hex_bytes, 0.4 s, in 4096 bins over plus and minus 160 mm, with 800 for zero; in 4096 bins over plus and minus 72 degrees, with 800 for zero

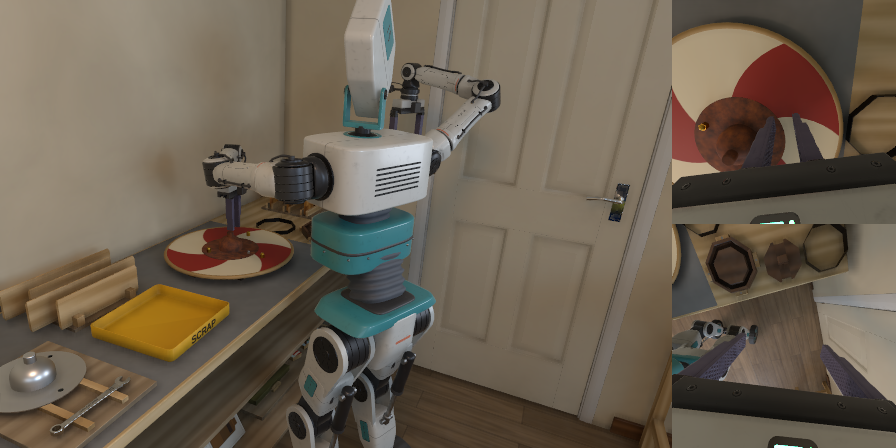R 271 326 1762, 0 100 0, 74 0 67, 128. L -332 613 1596, 0 100 0, 32 0 95, 30. Base. Camera 684, 2 35 94, 100 -5 0

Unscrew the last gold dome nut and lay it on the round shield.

8008008008008008000009955F47EC7FF7FFD4DC45800800800
